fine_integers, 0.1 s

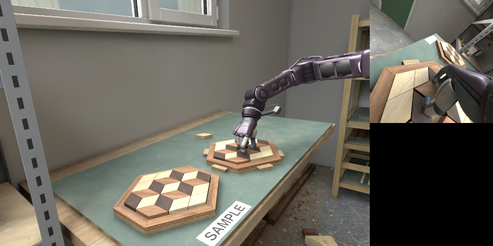R 467 -108 37, -5 2 -100, 33 94 1, 21, tips 14 16 91, 14 61 92, 5 38 52, -8 37 47, -18 35 43. Base. Camera 378 679 359, 36 -90 -26, -93 -36 -5
46743,-10815,3709,-5170,-30487,-242,2077,1363,1608,9097,1365,6125,9184,549,3766,5233,-837,3659,4688,-1848,3515,4279,0,0,0

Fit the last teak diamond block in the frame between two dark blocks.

46714,-10775,4296,-5173,-30486,-236,2762,1201,1152,9092,1315,6629,9182,547,3768,5224,-843,3675,4661,-1790,3438,4332,-1,1,0
